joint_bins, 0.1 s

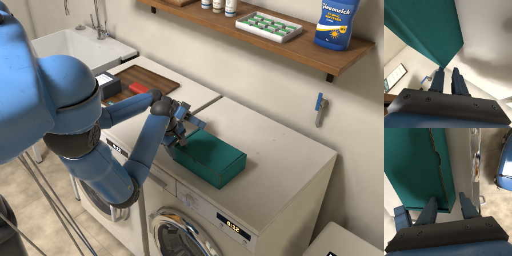R joints -30 18 92 -8 -93 -67, 546 21 925, 31 3 -95, -95 -9 -31, 54. L joints 0 26 63 53 -54 -33, 716 76 927, 57 -64 -51, 42 76 -49, 21. Torso joints 732. Base. Camera -145 -848 1887, 52 59 -61, 76 -66 1

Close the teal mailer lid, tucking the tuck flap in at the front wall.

128 128 128 128 128 128 145 128 128 128 128 128 128 58 128 128 128 128
